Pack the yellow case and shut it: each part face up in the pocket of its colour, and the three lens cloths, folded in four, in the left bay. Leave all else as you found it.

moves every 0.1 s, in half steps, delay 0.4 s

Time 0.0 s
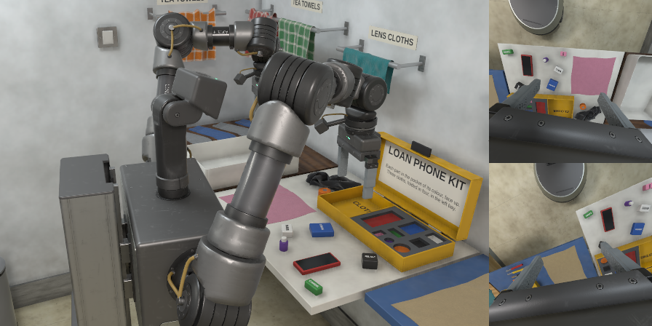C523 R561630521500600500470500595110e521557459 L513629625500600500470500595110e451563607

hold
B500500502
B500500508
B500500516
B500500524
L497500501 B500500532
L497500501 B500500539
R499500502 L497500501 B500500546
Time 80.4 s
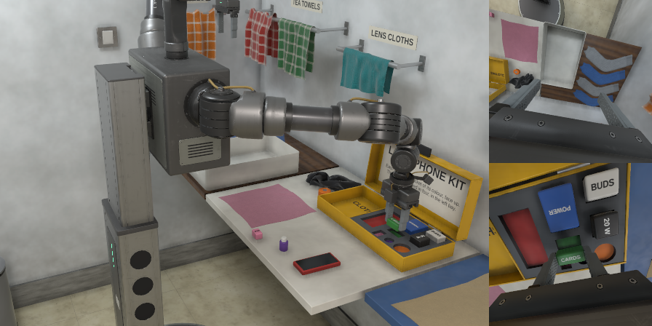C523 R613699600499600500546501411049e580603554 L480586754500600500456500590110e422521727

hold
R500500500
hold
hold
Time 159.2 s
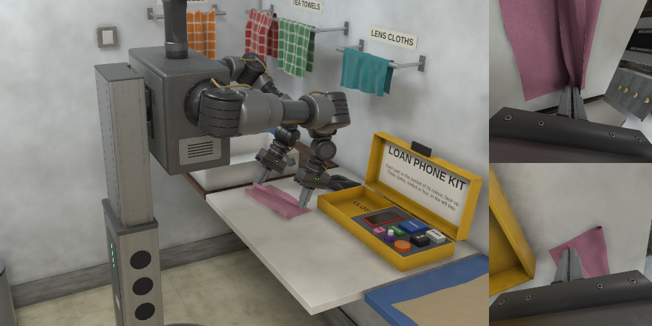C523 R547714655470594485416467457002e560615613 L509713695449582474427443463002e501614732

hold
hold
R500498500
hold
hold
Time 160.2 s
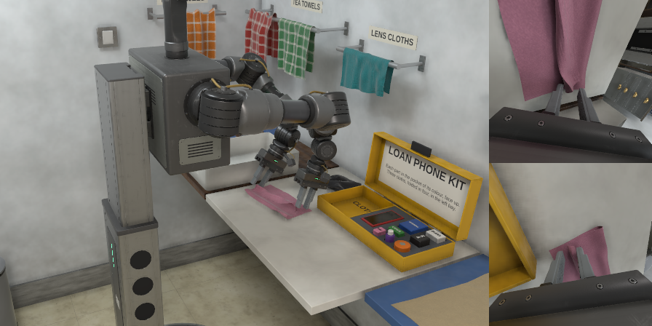C523 R547714655470594485416467457024e560615613 L509713695449582474427443463028e502614732

R506464501510500483500 L523472504515500469500
R498466499509500480500 L514476499515500469500
R494464499510500478500e517464482 L506478497514500471500
R490462501511500481500e513460485 L505476496514500471500
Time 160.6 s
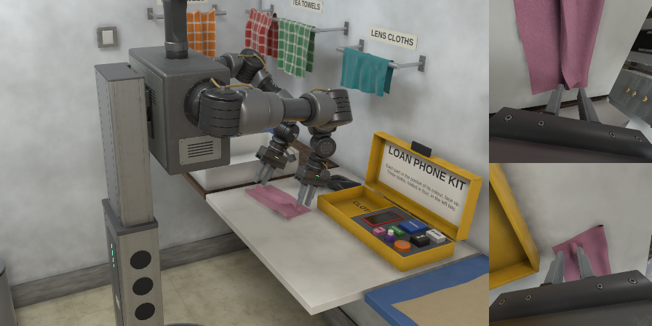C523 R549711656475596487414472456024e561613613 L512710696458588479421453460028e500611735

R492468498509500484500 L503480495511500476500
R494478499506500490500 L503484495508500482500
R497490498503500495500
L501498498
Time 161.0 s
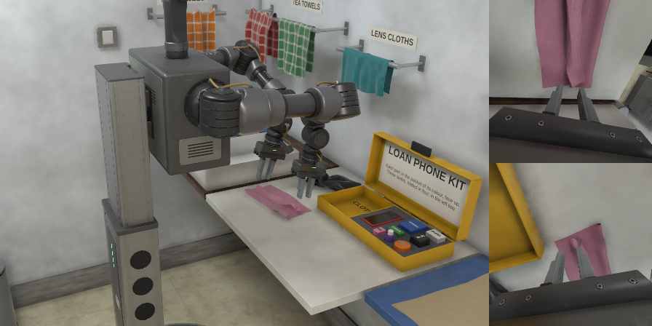C523 R549704656489599494412488455024e565606608 L515705696477597489414475456028e496604740

L500500500
R500500500
hold
hold
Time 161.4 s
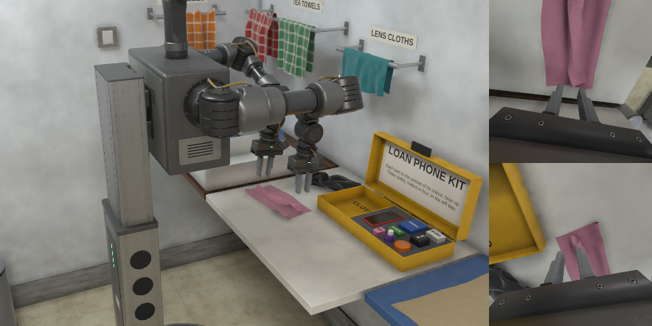C523 R547700656496600498411495455024e566601606 L515703695488599493412486455028e494601742

hold
R494504499502500497476 L494504494503500495472
R486508497504500493500 L488506489506500490500
R478510494505500487500 L480510482509500484500
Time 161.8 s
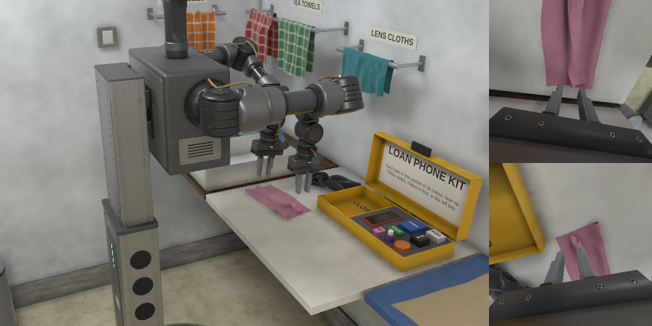C523 R547700656495600498411495455024e566601606 L515703695488599493412486455028e494601742

R474512492507500483500 L476512477511500481500
R473514491509500484500 L475512475512500479500e518514480
R473516491509500484500 L475512475510500478500e521514475
R473516491509500484500 L477512476510500478500
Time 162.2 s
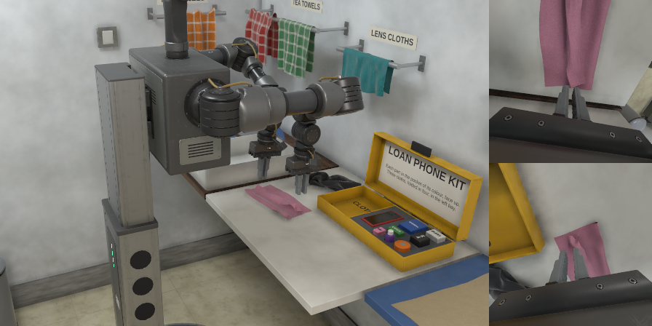C523 R546701655499600500411499455006e566602606 L514704694492600496411491455001e494602742

R472518493507500483500 L477514476510500478500
R478524494505500487500 L480518479510500483500
R482532495505500491500 L484524484507500488500
R492538498503500495500 L492530491
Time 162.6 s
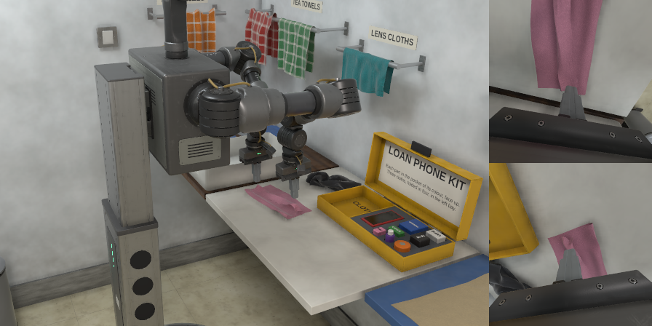C523 R540704654510599506411512455000e565604608 L509706689507600504411508455000e497605739

R497540498 L497532498
R500532500 L497528501
R500524500 L497520501
R500512500 L498510499
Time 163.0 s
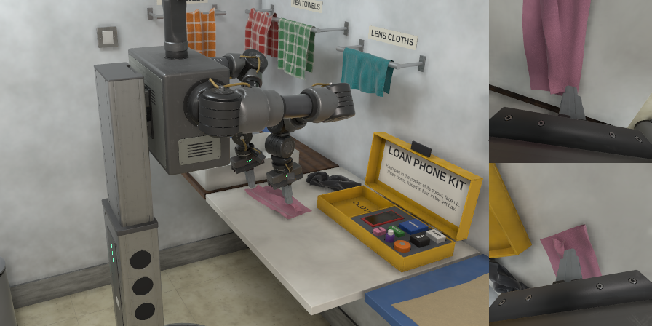C523 R536710653518598510413521456000e562608612 L505710685518598509413520456000e503611731

hold
hold
hold
R503500502 L505500503
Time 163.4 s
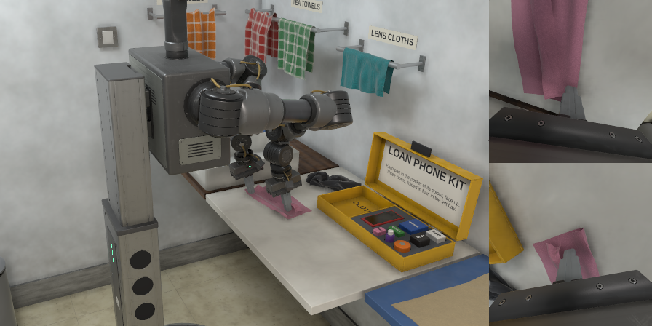C523 R536716653519598509413521456000e561614612 L504716685518598509413521456000e502616731

R509500505 L510500506
R514500508 L516500512
R518500508 L519502515
R518500508 L520502518
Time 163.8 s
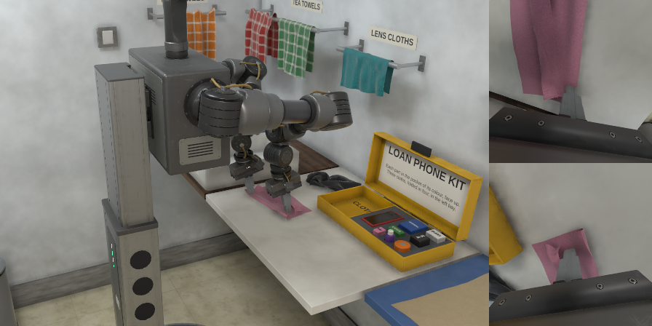C523 R536716653519598510413521455000e561615612 L504716685518598509413520456000e502617731

R517500507 L520500518
R516500509e503492499 L521498516
R516500509 L519498515
R516498509 L521500516
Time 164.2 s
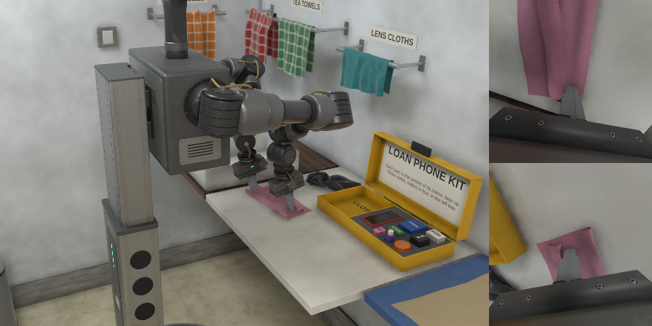C523 R539716654519598510413521456000e561614611 L508716687518598509413520456000e500616733

R515498506 L518500517
R513500505 L514500512
R509500505 L508500509
L504500505
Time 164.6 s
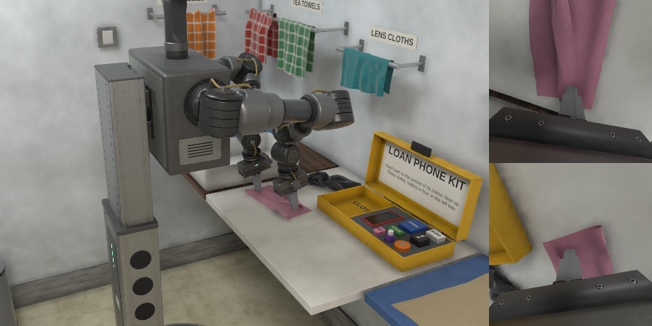C523 R542716656519598510413521455000e562613611 L512716691518598509413520456000e498615736

hold
R500500500
hold
hold
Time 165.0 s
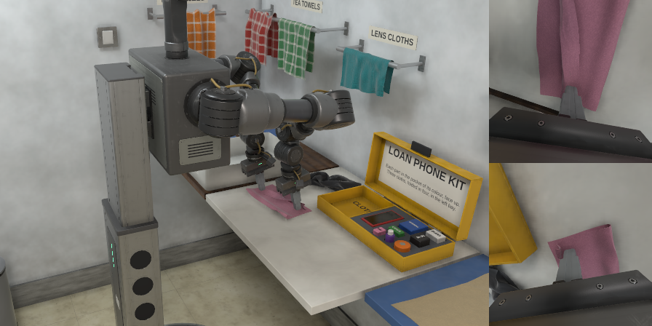C523 R545716657519598510413521455000e562613611 L514716693518598509413520456000e496614738

R506500501498500503500 L501494498
R513500505496500507500 L501488498
R521500507496500511500 L502480497
R525500509495500513500 L500478496
R526500510494500510500 L496482486496500507500
R525500509495500509500 L492490477492500514500
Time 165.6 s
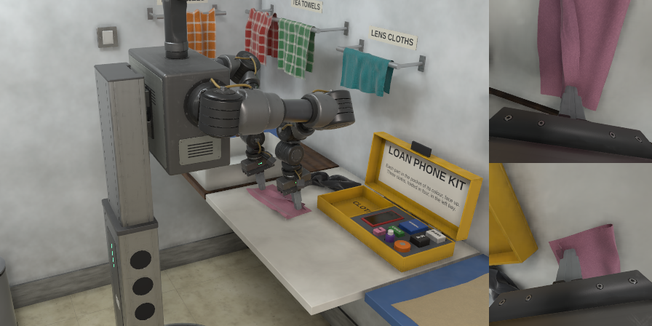C523 R545716657518598509413520455000e562613611 L515715693518598509413521456000e496614739

R521498507495500509500 L487496470490500522500
R520496505496500507500 L486502467489500524500
R516488500497500505500 L491506472490500517500
R512478495497500505500 L495512481493500512500e509504489
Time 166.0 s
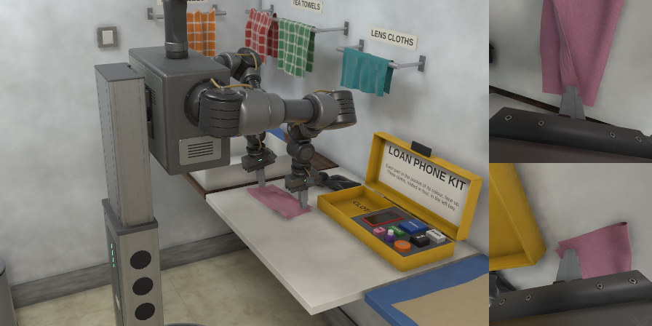C523 R550716659510599505411511455000e563613609 L514712691515599508412517455000e497611738

R507470492497500505500 L497514489
R503470490 L501514494
R504468489498500503500 L500514496
R503468490498500503500e509474489 L502514497
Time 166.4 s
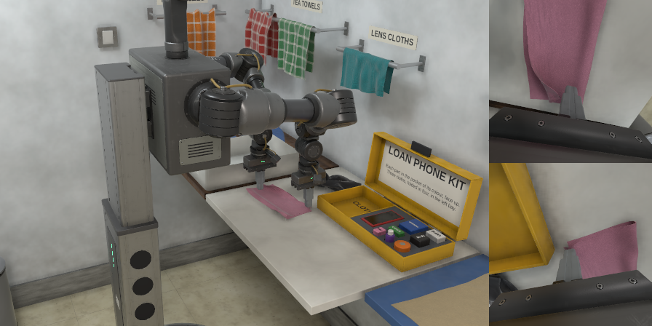C523 R554715660505600502411505455000e563612609 L512712686502600501411502455000e499611736

R500474491498500503500e506474494 L501512498
R501482494 L501508498
R500492496499500502500
hold
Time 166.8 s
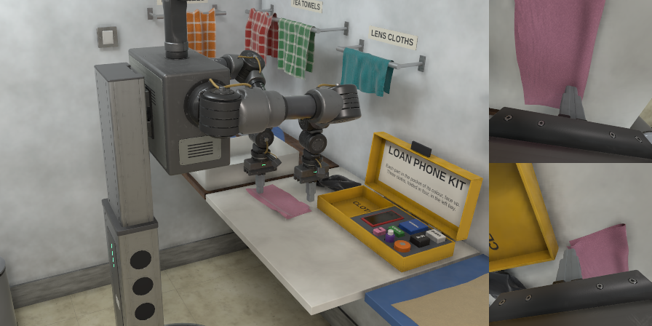C523 R555708658502600501411502455000e565608607 L512715684500600500411500455000e500612734

hold
R499496497500492500540 L501484503500500500540
R498492492500484500540 L500464504500500500540
R495486488500474500540 L503442506500500500540
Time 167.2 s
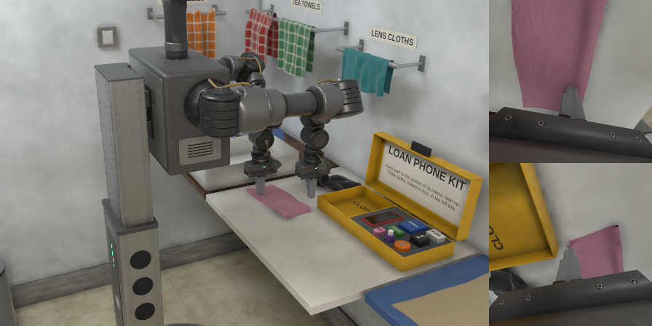C523 R555705657501600500411500455000e566604606 L512717684500600500411500455000e500614734

R492484486500468500540 L504434509500498500540
R487486490500466500535 L506434517500494500540
R484490496500466500500 L509442525498488499532
R486492501500464500500 L510450531497480496500
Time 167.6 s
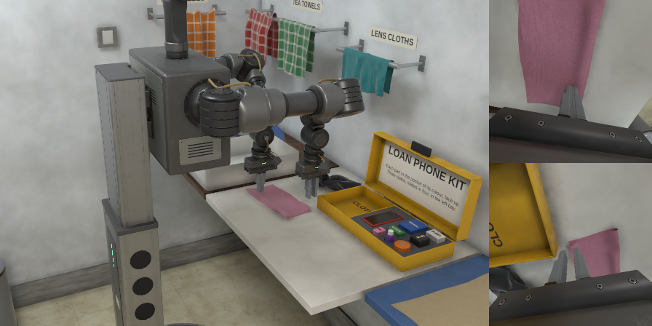C523 R555704656500600500414500448022e567603605 L512712685500600500411500455006e500611735

R486496501500464500500 L511458534496472495500
R486498501500466500500 L512462536496470495500
R486498501500466500500 L516464541496468495500
R485496503500464500500e493482512 L516466541496468495500
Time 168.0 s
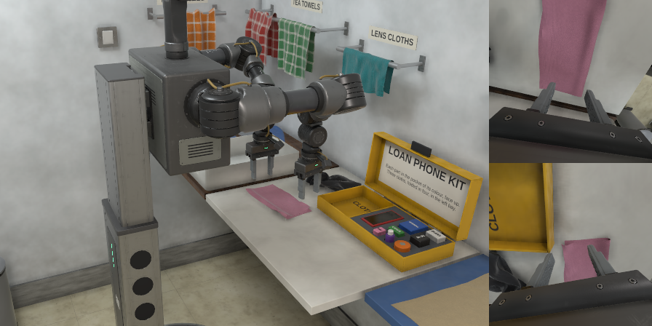C523 R553702654500600500430500429064e567600605 L514699689501600499414500450060e498601738

R484496505500466500500 L516466541496470495500
R483498506500466500500 L515466543496470495500
R483500506500464500500 L517464544496468495500e460474526
R483500506500464500500 L516466541496468495500e466474520
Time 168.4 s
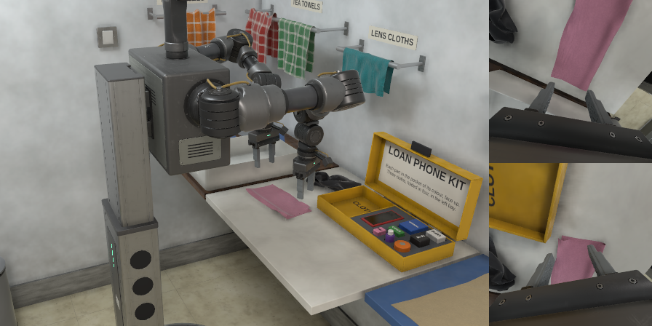C523 R550701654500600500449500414064e566598606 L517691696505600497427501432059e490595746

R482500508500466500500 L519468540496470495500
R482502511500466500500 L523470541496470495500
R480504514500466500500 L528472541496468495500
R479504518500468500500 L531476538498466495500
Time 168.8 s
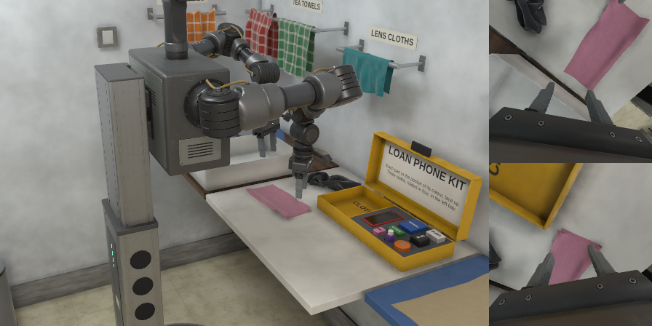C523 R546701656500600500473500404064e565595609 L520684705509599495443501418059e481590752

R476506519500470500500 L535480536500466496500
R477508521500470500500 L540484534501466494500
R476510523500470500500e486514522 L544484532499466493500
R476512526500470500500e484524521 L546486533499466493500
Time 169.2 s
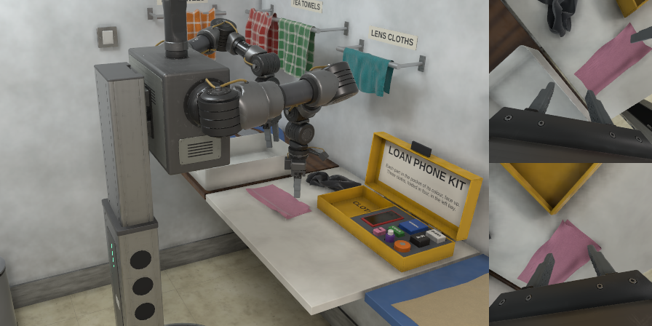C523 R542701658500600500497500400064e562595612 L525678713514599495463500407059e475586755

R475514527500470500500e482522524 L548486534499466493500
R474512529500470500500e480522523 L546486533501466494500e505498498
R474512529500470500500e481524521 L546486533501464494500e518490489
R474514529500470500500e477524521 L546488533501464494500
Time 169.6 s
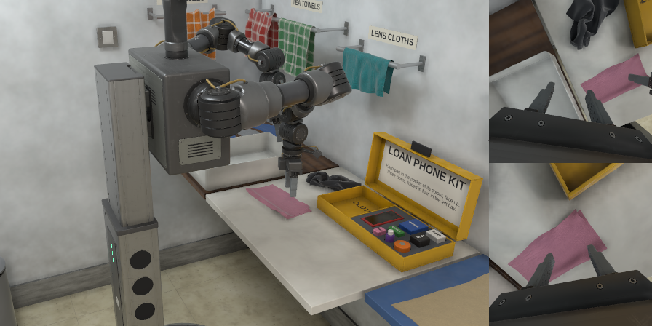C523 R538703663500600500518500402064e558596618 L533675720518598498487501401059e474585756

R475512527502470501500e478518522 L544486532501466494500
R481510521500476500500e483520514 L535490527500474496500
R487506515500484500500e489516508 L524492518500482496500
R493504508500492500500e494512506 L513496510499490497500
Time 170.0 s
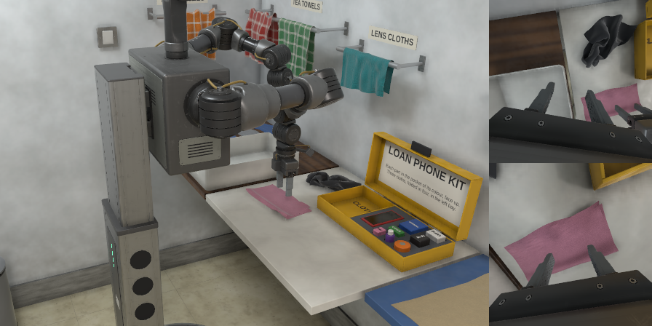C523 R532706669500600500539500408064e554601622 L543672727522597503512501401059e477585754

hold
hold
hold
hold
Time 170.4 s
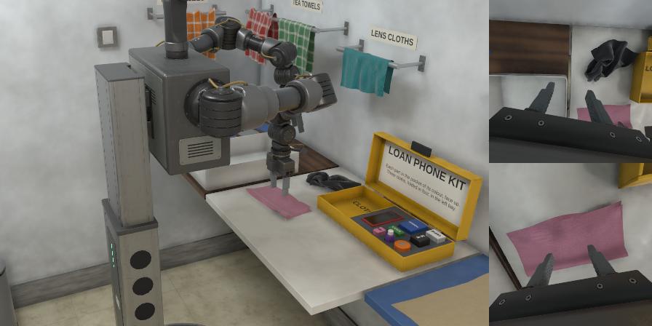C523 R529707673500600500552500415064e550605626 L549670732525597507528500404059e480584752

R500506500
R499512502
R499518502500498500500
R499522502e497524498
R502524501e498530495
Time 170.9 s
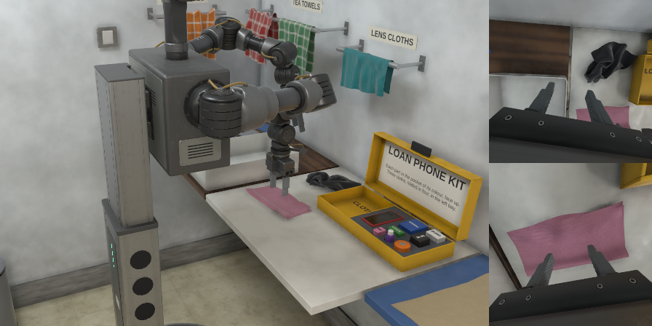C523 R529708673500600500553500415064e550605626 L549670732525597507529500404059e480584752

R502524501e499534493
R501526503e497532498
R499524502e496530500
R500520500e497526496
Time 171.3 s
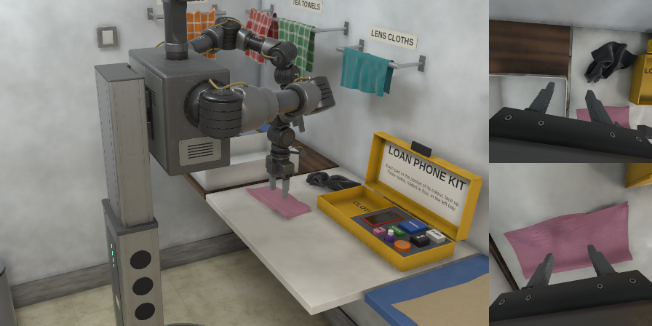C523 R529711673500600500554500416064e549608626 L549670732525597507529500404059e480584752

R500512500e498524495
R500506500e500514496
Re500504500
R500504500
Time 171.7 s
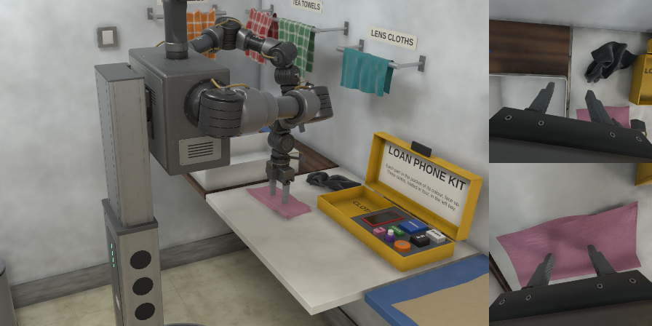C523 R529716674500600500553500415064e549615626 L549670732525597507529500404059e480584752

hold
hold
R500504500500500500490
R500504500500500500490
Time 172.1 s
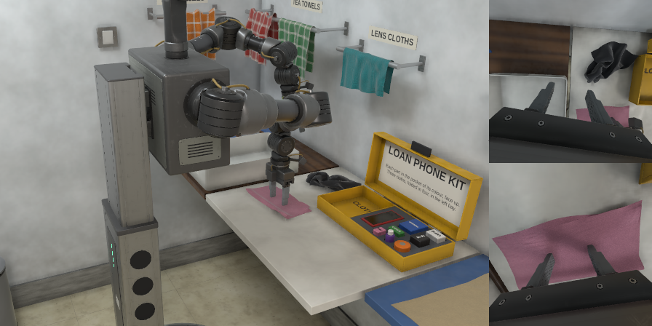C523 R529717674500600500553500415064e549618625 L549670732525597507529500404059e480584752

R500504500500500500490
R499504497502500501490
R499504497502500501490
R501504498500500500490
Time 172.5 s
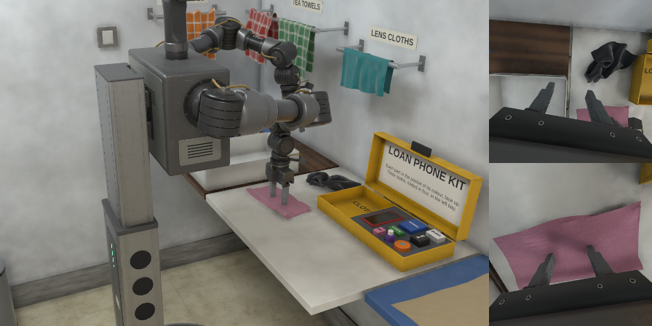C523 R529717674500600500553500415055e549618625 L549670732525597507529500404059e480584752

R500504500500500500490
R499504502500500500490 L500500500
R500504500500500500490
R500504500500500500490
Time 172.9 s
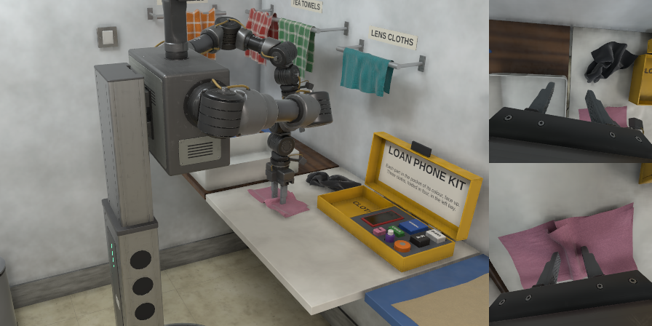C523 R529717674500600500553500415035e549618625 L549670732525597507529500404059e480584752

R500504500500500500490
R500504500500500500492
R500504500500500500494
R500504500500500500495
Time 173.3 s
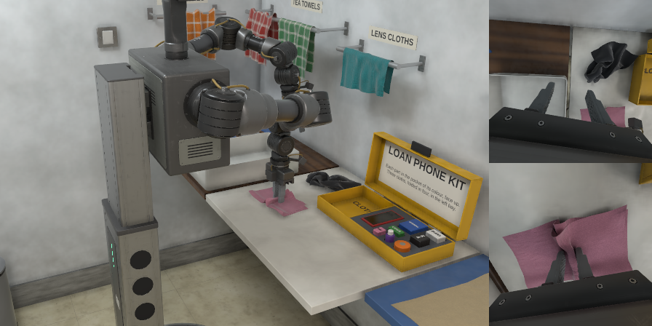C523 R529717674500600500553500415016e549618625 L549670732525597507529500404059e480584752

R500504500500500500495
hold
hold
hold
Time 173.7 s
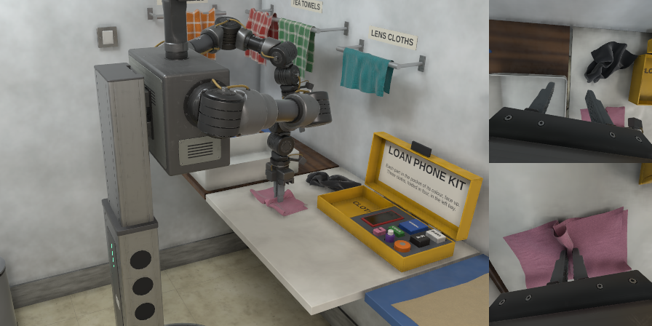C523 R529717674500600500553500415003e549618625 L549670732525597507529500404059e480584752

R500496500
R500488500
R500476500
R498468499
R498466499
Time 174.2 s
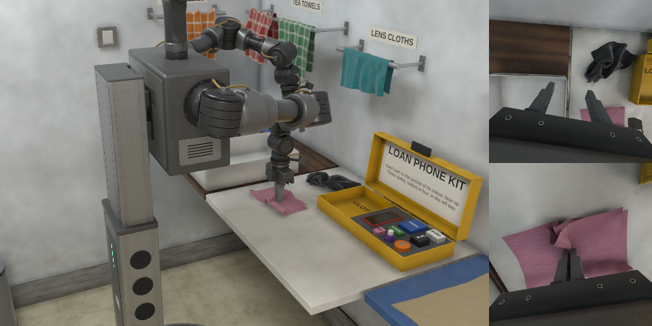C523 R529717674500600500553500415003e549618625 L549670732525597507529500404059e480584752

R501466498
R501466498
R500466500
R500472500
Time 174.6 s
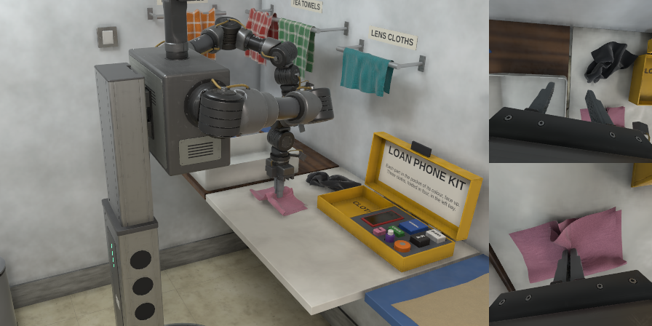C523 R529713674500600500554500416003e550615625 L549670732525597507529500404059e480584752

R500480500
R500490500
hold
hold
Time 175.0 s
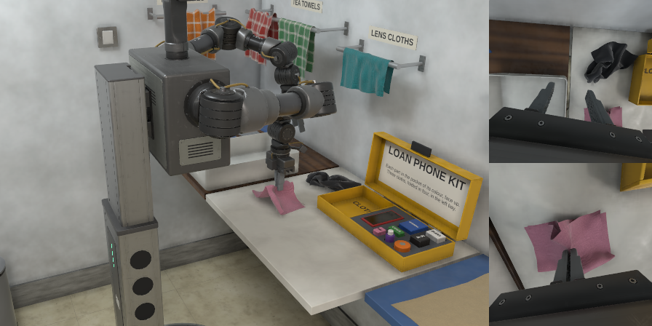C523 R529706674500600500553500415003e551610624 L549670732525597507529500404059e480584752

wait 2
R500490500
R501478498
R504466497
R504458497
